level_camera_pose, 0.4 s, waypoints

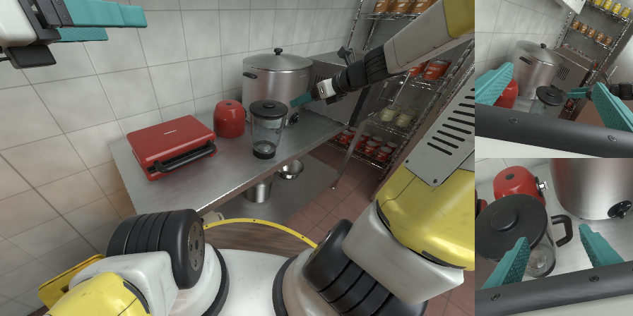R 231 263 652, -43 61 67, 84 0 54, 70. L -193 23 361, 54 7 84, 83 -19 -52, 110. Camera 513, 0 63 78, 100 0 0
R558566413457561567584500554070 L452506340554507584583481448110

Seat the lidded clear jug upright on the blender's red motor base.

R563582422446561557573500569042
